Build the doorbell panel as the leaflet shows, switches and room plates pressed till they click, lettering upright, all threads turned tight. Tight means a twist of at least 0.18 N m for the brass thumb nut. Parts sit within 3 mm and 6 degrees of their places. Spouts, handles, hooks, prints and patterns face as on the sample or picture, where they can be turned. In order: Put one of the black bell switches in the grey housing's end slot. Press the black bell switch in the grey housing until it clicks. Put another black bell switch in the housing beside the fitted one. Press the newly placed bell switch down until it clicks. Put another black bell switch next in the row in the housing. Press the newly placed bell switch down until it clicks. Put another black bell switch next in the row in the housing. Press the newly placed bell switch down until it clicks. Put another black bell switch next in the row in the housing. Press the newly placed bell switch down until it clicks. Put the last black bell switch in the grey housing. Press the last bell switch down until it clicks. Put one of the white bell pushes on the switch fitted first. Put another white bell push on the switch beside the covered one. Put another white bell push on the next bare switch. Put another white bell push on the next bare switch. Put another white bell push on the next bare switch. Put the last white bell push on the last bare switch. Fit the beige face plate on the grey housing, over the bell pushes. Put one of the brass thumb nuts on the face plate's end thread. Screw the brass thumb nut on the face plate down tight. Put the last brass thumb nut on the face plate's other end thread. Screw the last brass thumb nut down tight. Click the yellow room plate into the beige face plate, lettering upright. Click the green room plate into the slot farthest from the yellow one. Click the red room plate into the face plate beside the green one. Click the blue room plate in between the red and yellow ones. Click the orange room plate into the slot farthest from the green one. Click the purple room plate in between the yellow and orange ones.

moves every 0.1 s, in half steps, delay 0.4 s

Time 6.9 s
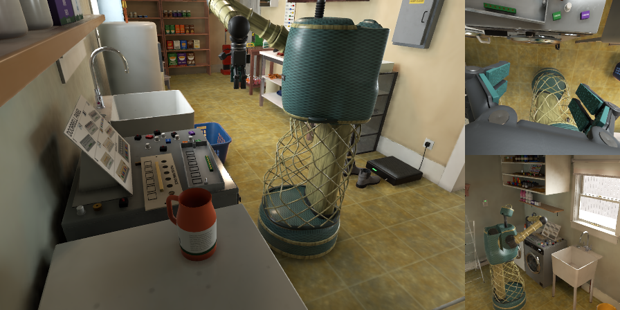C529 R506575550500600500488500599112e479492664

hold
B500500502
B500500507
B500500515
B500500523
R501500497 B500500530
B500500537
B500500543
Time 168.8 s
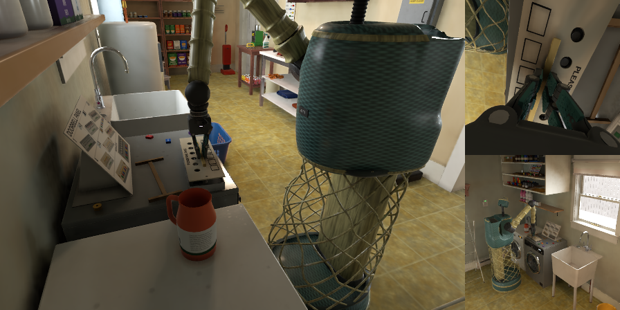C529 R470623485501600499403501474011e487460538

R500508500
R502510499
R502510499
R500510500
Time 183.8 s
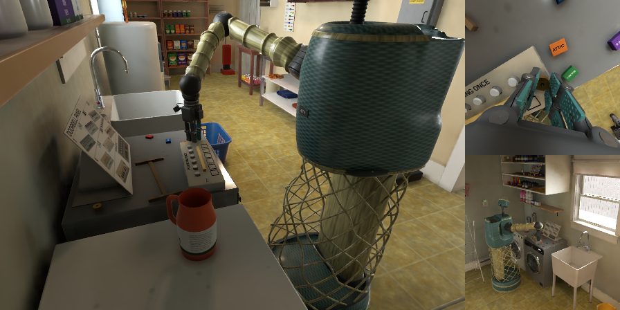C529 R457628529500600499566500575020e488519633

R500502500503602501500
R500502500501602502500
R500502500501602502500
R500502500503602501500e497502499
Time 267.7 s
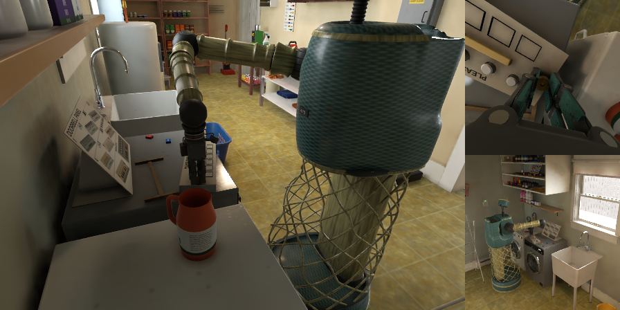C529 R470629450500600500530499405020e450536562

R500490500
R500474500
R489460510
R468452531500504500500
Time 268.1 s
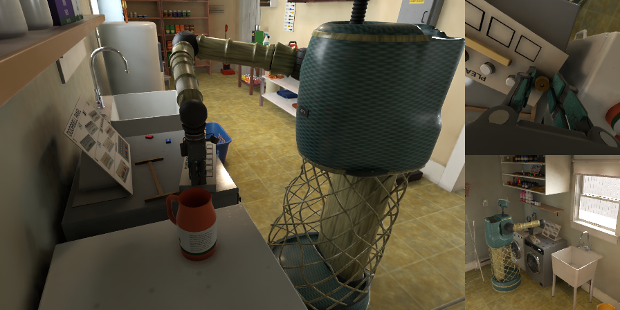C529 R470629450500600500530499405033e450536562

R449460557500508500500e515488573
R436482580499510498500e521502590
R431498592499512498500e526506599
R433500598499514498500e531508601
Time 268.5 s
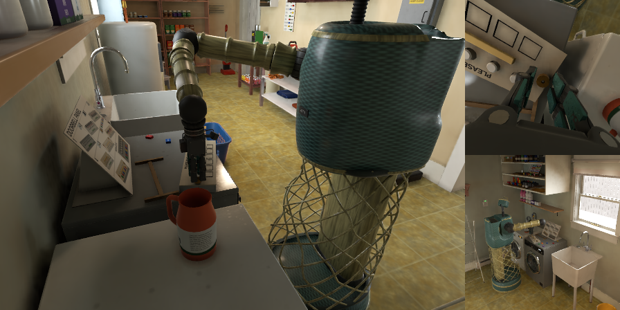C529 R469624450500600500530499405033e450533564

R438498598500516500500e534510598
R438500600500518500500
R441502602499520498500
R443500601499520498500
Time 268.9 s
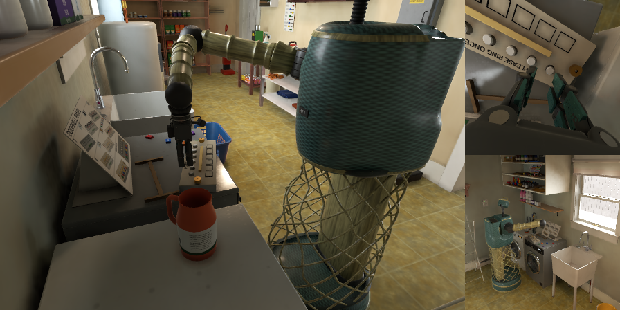C529 R456619466501600499523498403033e455532583

R443498601500520500500e546510584
R441498603500522500500e546516577
R443500601499522498500e546512569
R438500600499522498500e543514562
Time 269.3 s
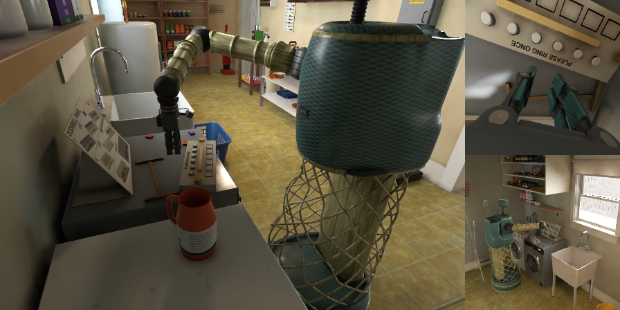C529 R442619488502600497509497400033e463534604

R437500596499524498500
R434500595499524498500
R431500590499522498500
R423498586499520498500
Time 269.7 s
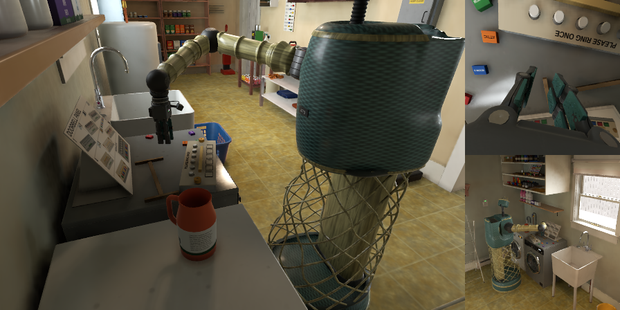C529 R429619511503600495493495400033e474537621

R414498579499520498500
R409500568502520499500
R399500550502520499500e474504471
R390500530500518500500e460508454
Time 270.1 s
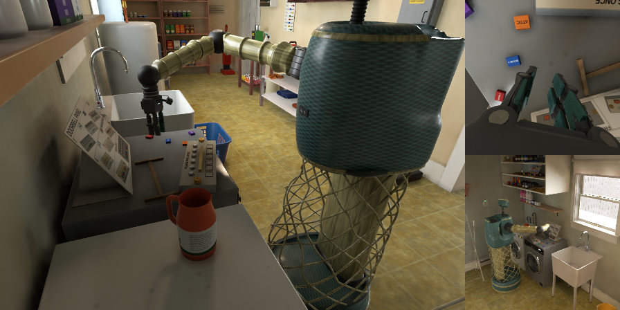C529 R415619532504600493476494403033e481539631

R389502507500514500500e448510437
R396506486500512500500e444506426
R416516475500510500500
R438528472503508501500
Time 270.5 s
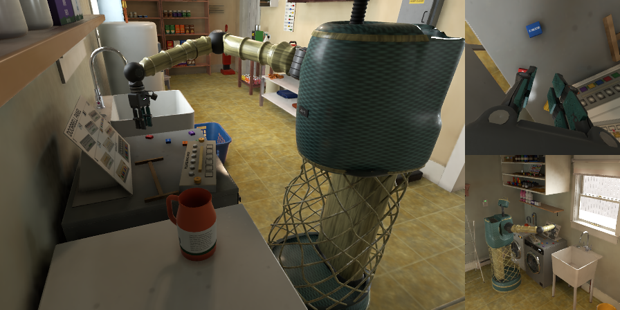C529 R391619548505600492460494409033e477541626

R461538477
R480542485501502502500
R495534491
R501520496
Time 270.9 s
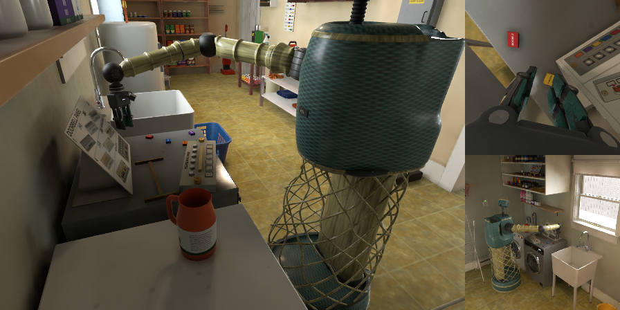C529 R372621547506599490452494412033e468542614

R501508496
R501502497
hold
R502500499
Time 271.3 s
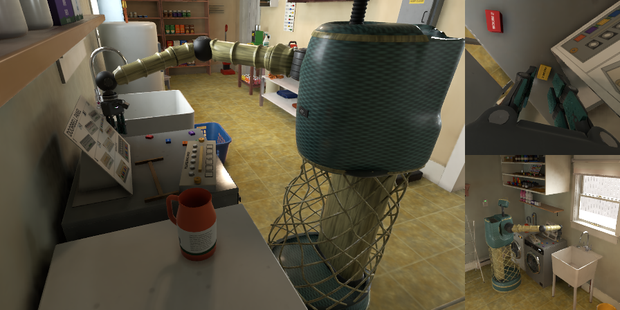C529 R366629544506599491450495414033e464546608

hold
hold
hold
hold
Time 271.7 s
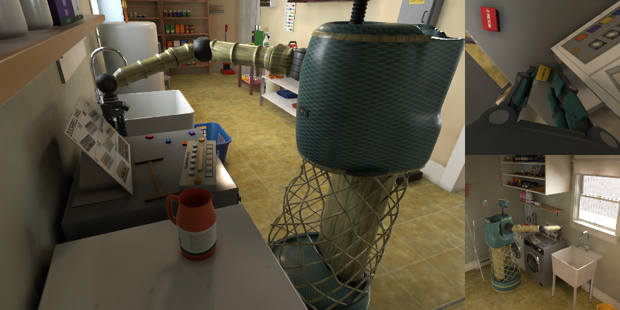C529 R366631544505599491450495413033e464546607

hold
hold
R501496497
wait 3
R500508500500502500497
R498518501501502502500
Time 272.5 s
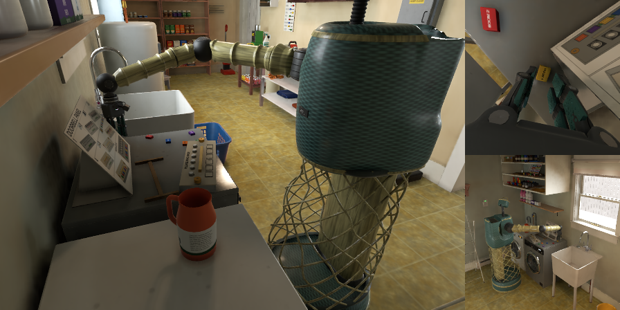C529 R366630544505599491450495413033e464546608

R497524499
R497524499
R500520500
R502512499
hold
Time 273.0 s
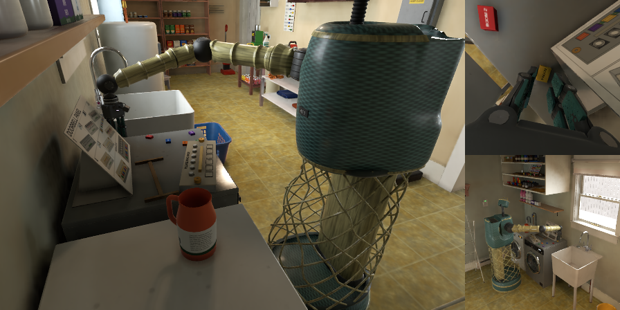C529 R366632544505599491449495414030e464547607

hold
hold
R501498497500500500470
hold
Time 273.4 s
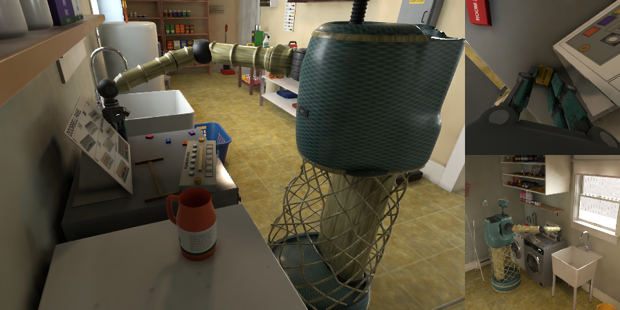C529 R366637544504600491449495414030e463549607

hold
hold
hold
hold
hold
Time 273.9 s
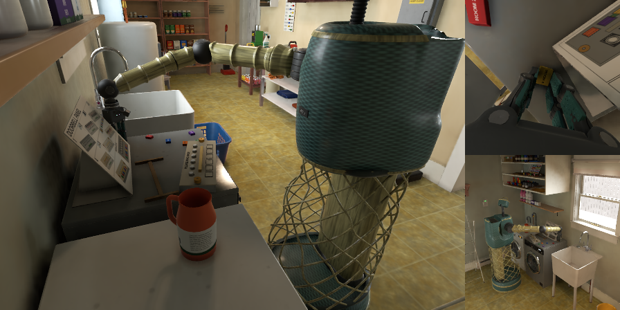C529 R366637544504600491449495414023e463549606

Re498476492
Re495456485
R499498498e496452482
Re496456480
Re495458478
Re494460477
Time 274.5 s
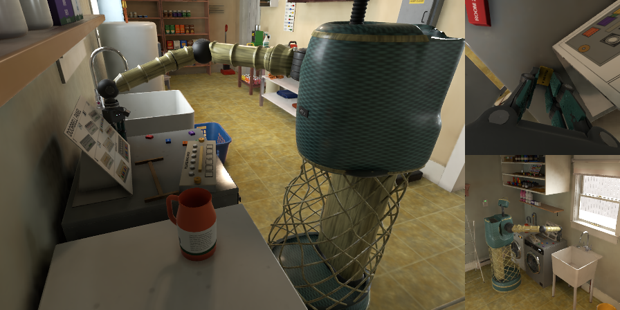C529 R366637544504599491449494414022e463544605

Re496458476
R500496500501500502500e493458473
Re494458470
Re494460468
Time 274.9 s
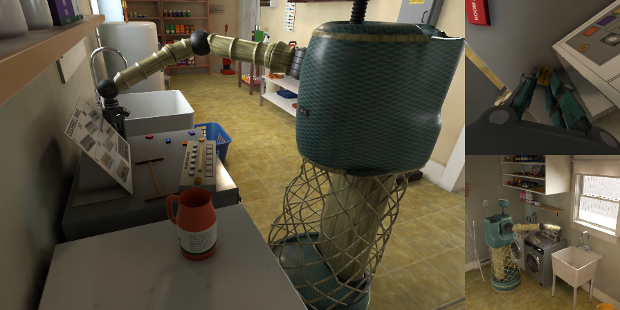C529 R366637544505599491449494414022e461535600

Re493462465
R499496498e494462462
R501498497e493466460
R501488497e498472475
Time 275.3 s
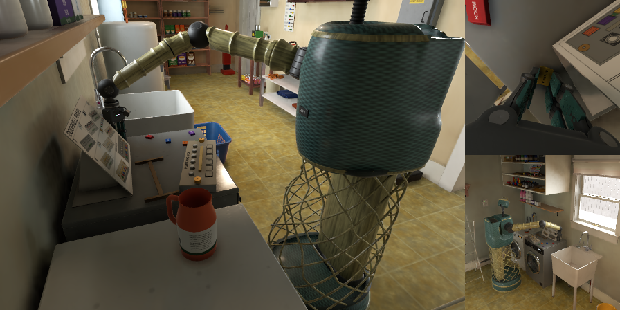C529 R366637544504600491449494414022e461528596

R502474499e504484501
R505456503
R515446506
R527442506500504500500
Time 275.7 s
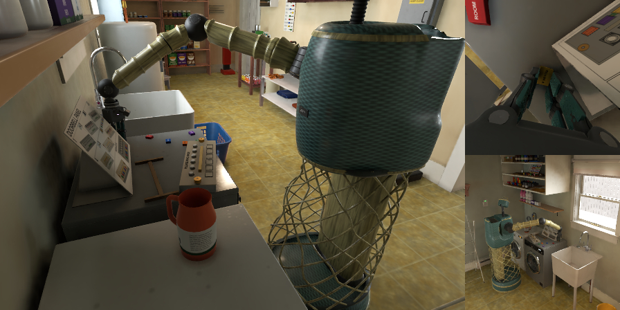C529 R365637544504599491449494414022e459520588

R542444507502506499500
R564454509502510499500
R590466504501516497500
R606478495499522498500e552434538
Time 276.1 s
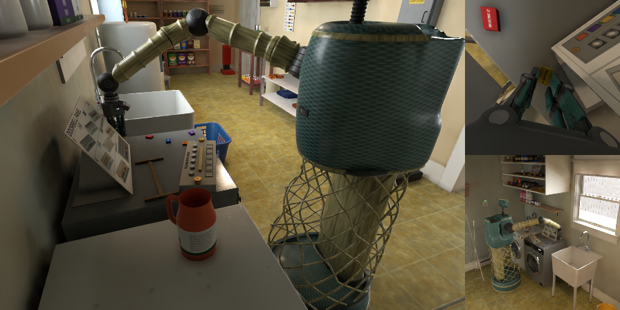C529 R367629545504600491449494414022e462514590

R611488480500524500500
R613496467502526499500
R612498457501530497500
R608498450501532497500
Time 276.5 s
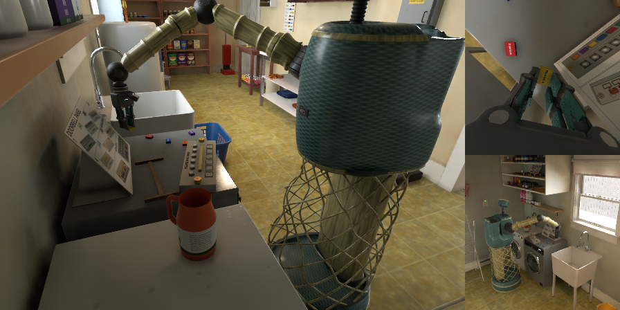C529 R384619546503600491441494420024e474498600

R606500444501532497500
R605500440501532497500e521432441
R603500437499534498500e520430426
R601498435499534498500
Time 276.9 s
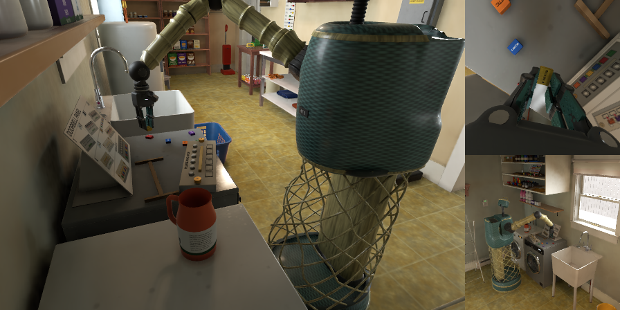C529 R408618539500600491425494434022e482483599

R601498435499532498500
R603500435499532498500
R601500435500530500500
R601500435500526500500
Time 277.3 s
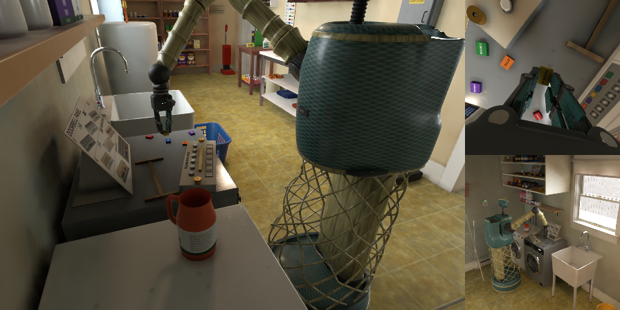C529 R428618528499600492412495452022e486472588

R602498437497524499500
R598504445497520499500
R590512454499516498500
R567522466499510498500
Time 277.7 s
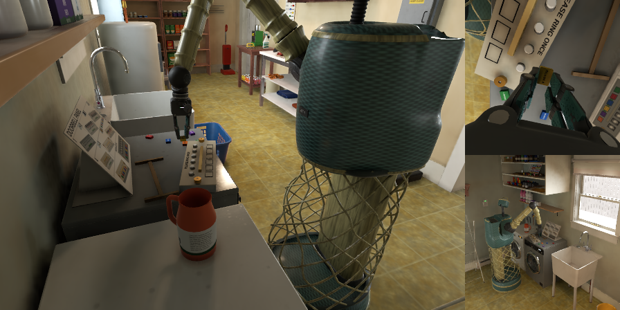C529 R450618514497600492403495475022e491458565

R536532482499506498500
R513532494
R502522499
R500510500
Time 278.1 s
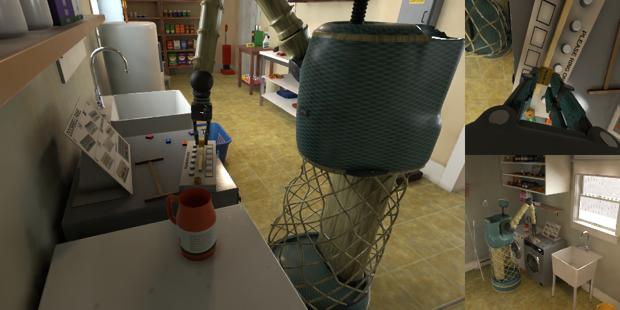C529 R473619502496600492400495492022e500449533

hold
hold
R500500500
hold
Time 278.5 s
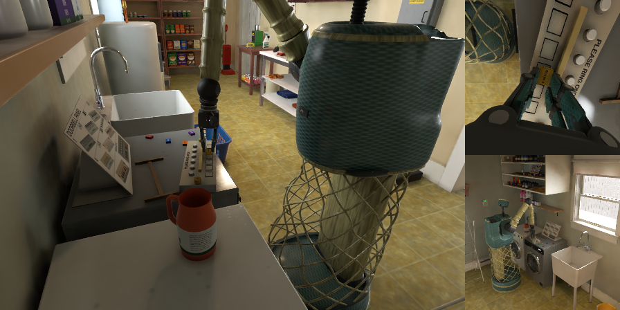C529 R476625500497600492400496494022e497452528

hold
hold
hold
R504508501
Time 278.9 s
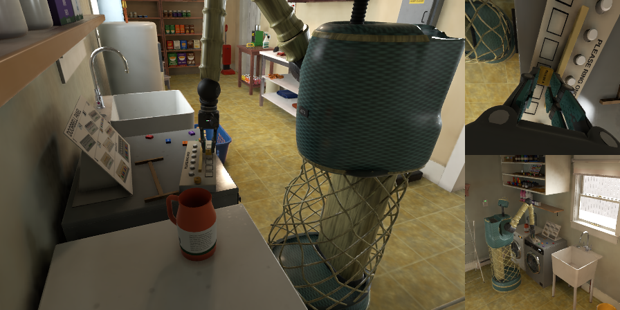C529 R476625500496600492400496494022e497452528

R507514502500502500500
R504514501
R502512499
R502510499
R500508500
hold
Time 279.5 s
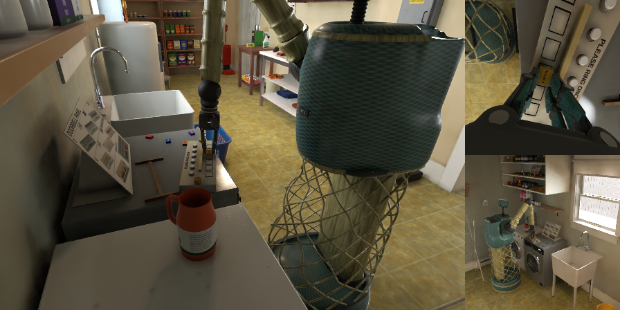C529 R477627500496600492400496494022e496453525

hold
hold
R500500500502500499510
R500494500502500499507
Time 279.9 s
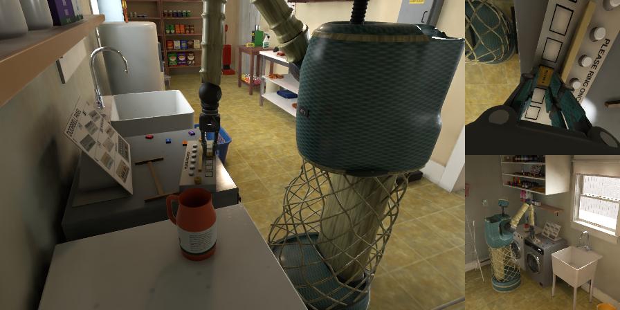C529 R477629500496600492400496495022e495454523

R500478500
R497466505500498500500
R487460536502490499500
R474464569504482501500
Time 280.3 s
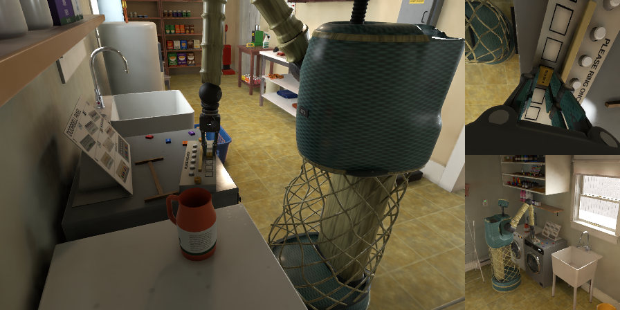C529 R477629500496600492400496495027e495454523

R462480597504470501500
R456492609506458500500
R456500616508452499500e492522644
R458502615510450499500e498528635
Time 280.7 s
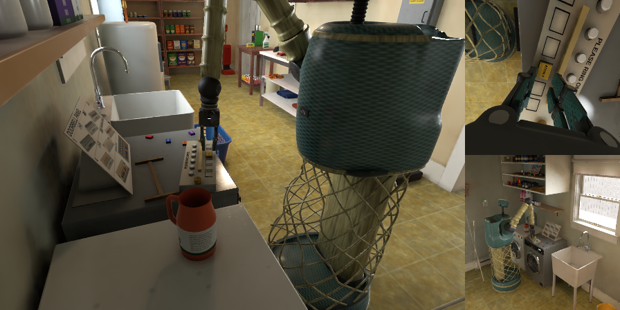C529 R475621505497600493401496489030e499449539

R462516601508458498500e493534607
R468532582506468498500e483538569
R480542549506480500500e471532520
R491542518504490501500e465522478
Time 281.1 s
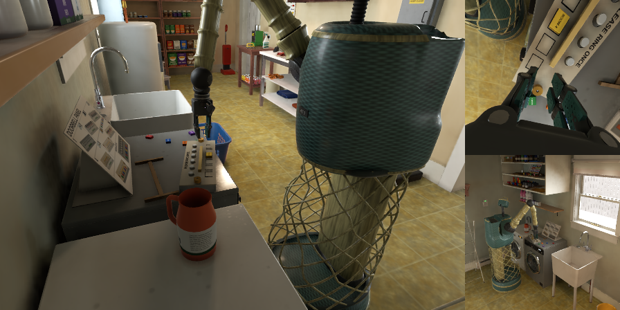C529 R467620526498600495407497463030e498452564

R500528500
R501514497
hold
hold
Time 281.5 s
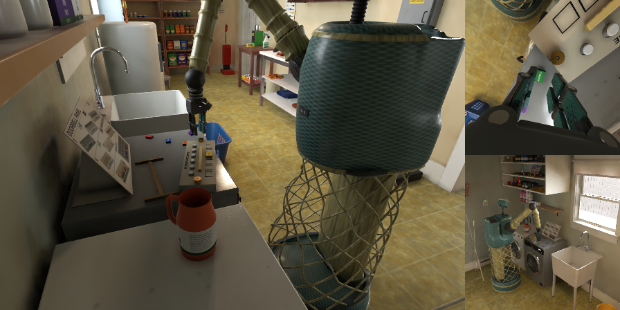C529 R460626543500600499419499441030e494460582

R500500500
hold
hold
hold
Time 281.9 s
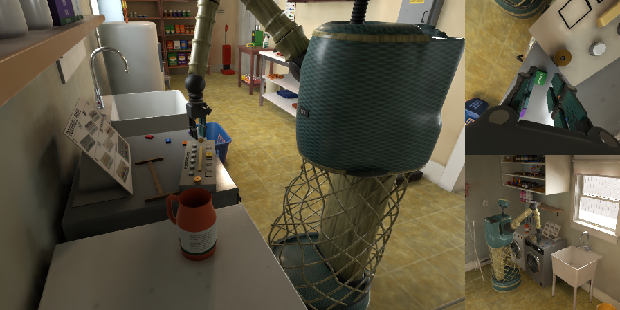C529 R460630544500600500420500440030e490462578

hold
hold
R501510502
R500518506
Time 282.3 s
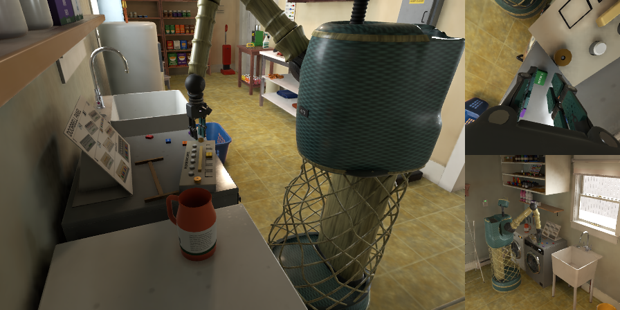C529 R460630544500600500420500440030e490462578

R500524506
R501526504
R502520499
R499512498
hold
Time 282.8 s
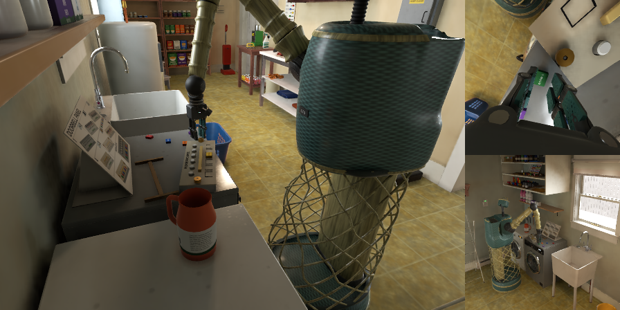C529 R460632544500600500420500440030e489463577

hold
hold
hold
R502500499500500500470
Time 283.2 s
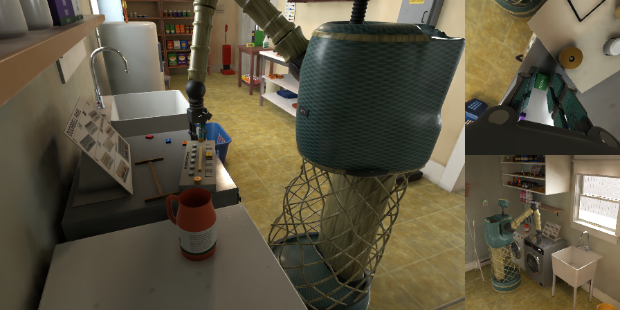C529 R460637545500600500420500440030e485465573

hold
hold
hold
hold
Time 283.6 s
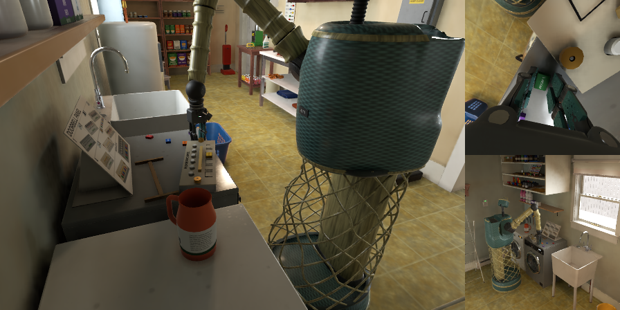C529 R460637545500600500420500440030e485465572

hold
R500496500
R499482498
R501464496
R505442482500492500500
R509426463500480500500
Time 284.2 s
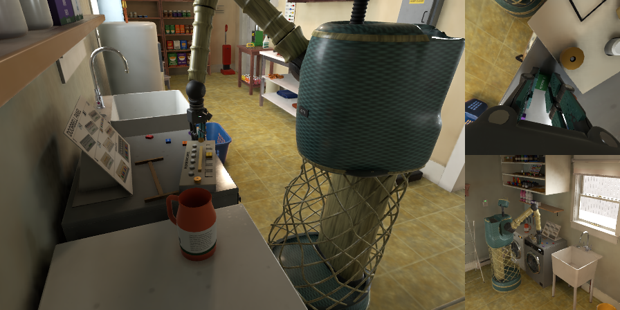C529 R460637545500600500420500440023e485465572

R517434436502458499500
R520452413502438499500
R518474408499428498500
R518490414499428498500
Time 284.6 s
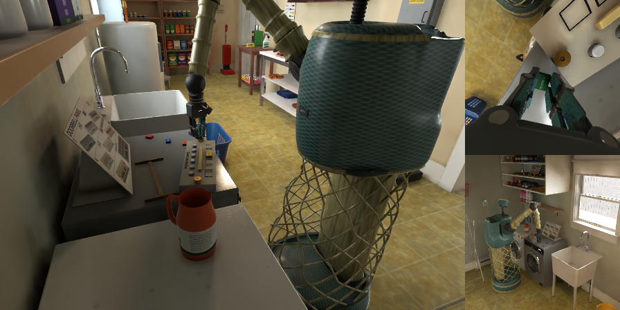C529 R461627542500600499423499436023e491461578

R519498422497428499500
R518500427497426499500
R517502429499426498500
R517502429499428498500
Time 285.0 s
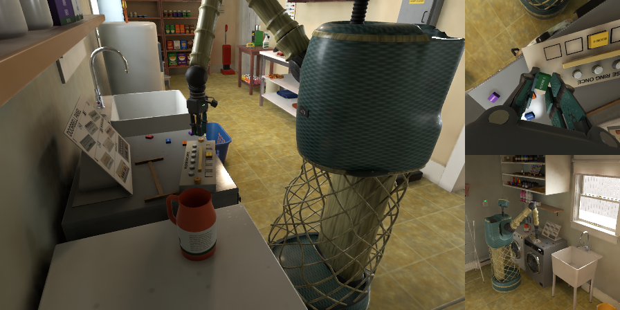C529 R465618523500600501466501406023e494459580

R517502429497426499500
R516500432497426499500
R516500432499428498500
R517502429500426500500
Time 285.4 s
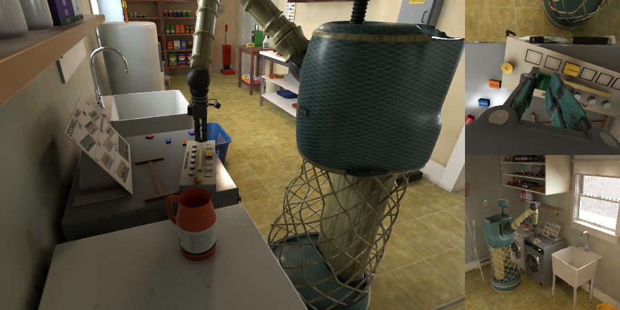C529 R469618509500600501515501401023e489464578

R517502425500426500500
R519500424497428499500
R520500420497428499500
R520502413499428498500
